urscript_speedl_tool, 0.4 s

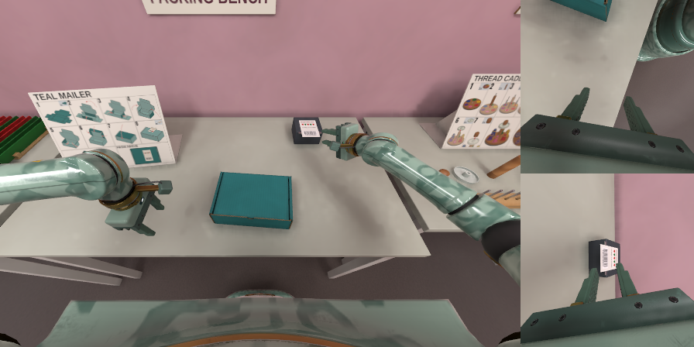R 246 435 500, -37 47 80, -20 -88 43, 32. L -288 452 184, 0 100 1, 0 1 -100, 62. Base. Head 0 53. Camera 1374, 0 80 60, 100 0 0

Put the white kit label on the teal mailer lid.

speedl(in_tool([-0.007, -0.068, 0.131, -0.63, 0.01, -0.01]), a=5) # right
rq_move(180) # right
speedl(in_tool([0.000, 0.000, 0.000, 0.00, 0.00, 0.00]), a=5) # left
rq_move(111) # left
set_base([0.000, 0.000, 0.000])
set_head([0.00, 0.00])
